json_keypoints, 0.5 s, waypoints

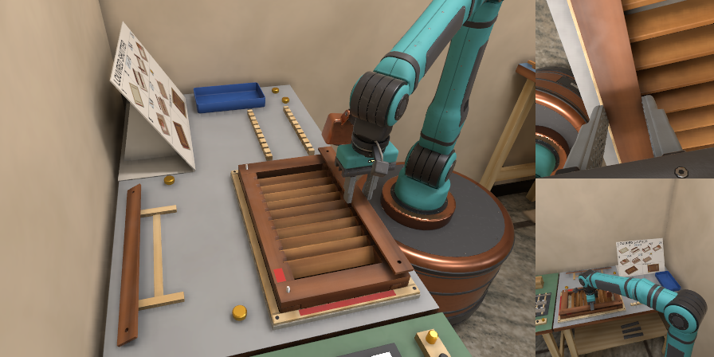R 496 384 74, 0 0 -100, 100 9 0, 35. Camera 794 966 607, -13 -77 -62, -99 16 2
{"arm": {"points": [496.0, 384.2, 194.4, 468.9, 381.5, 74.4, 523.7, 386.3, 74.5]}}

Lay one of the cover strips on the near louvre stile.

{"arm": {"points": [497.1, 385.0, 189.6, 474.7, 382.7, 69.5, 520.0, 386.7, 69.6]}}
